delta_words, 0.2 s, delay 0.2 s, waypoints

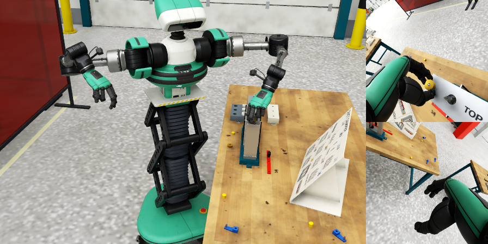R -309 661 1350, -2 100 1, 84 2 -54, 68, tips 15 5 124, 24 88 125, 6 88 125, -9 40 66, -21 39 59. L 309 790 1447, -2 100 0, 68 2 73, 17, tips 16 -30 124, 24 -63 125, 5 -61 125, -10 -42 57, -22 -41 51. Base. Camera 1012, 0 49 87, 100 0 0

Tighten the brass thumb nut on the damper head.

R left 1 close 1t500500500m500500500r500500500l501500500 L left 2 away 2 cw 1 close 14t499487496i499507498m501503498r500498499l500500500 B500500500
